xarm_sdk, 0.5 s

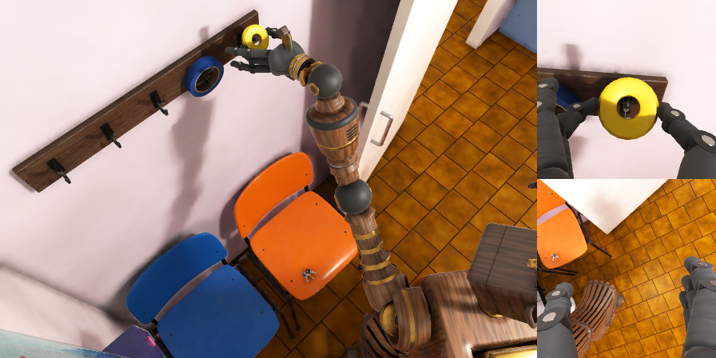R 422 -379 1178, 36 23 -91, 26 -96 -14, 126, tips 0 -75 145, 23 74 147, 0 74 147, -23 74 147. L 694 540 1648, 79 58 -18, 59 -81 0, 65, tips 0 44 145, 23 -83 143, 0 -38 147, -23 -78 145. Camera -91 582 2423, 45 -3 -89, -12 -99 -3
right.set_servo_cartesian([421.8, -378.7, 1178.0, -171.3, -23.6, 11.5])
right.set_gripper_position(850)
right.move_thumb(0.0, -75.3, 145.1)
right.move_index(23.0, 73.6, 146.7)
right.move_middle(0.0, 73.6, 146.7)
right.move_ring(-23.0, 73.6, 146.7)
left.set_servo_cartesian([693.9, 539.9, 1648.5, -178.5, -79.6, 34.6])
left.set_gripper_position(438)
left.move_thumb(0.0, 44.3, 144.8)
left.move_index(23.0, -83.3, 143.1)
left.move_middle(0.0, -38.4, 146.5)
left.move_ring(-23.0, -77.6, 144.7)

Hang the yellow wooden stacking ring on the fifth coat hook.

right.set_servo_cartesian([421.7, -378.8, 1178.0, -171.3, -23.6, 11.5])
left.set_servo_cartesian([702.7, 546.4, 1632.1, -179.2, -81.6, 35.2])
left.set_gripper_position(338)
left.move_thumb(0.0, 33.4, 143.8)
left.move_index(23.0, -82.9, 143.3)
left.move_middle(0.0, -22.1, 144.4)
left.move_ring(-23.0, -77.7, 144.6)
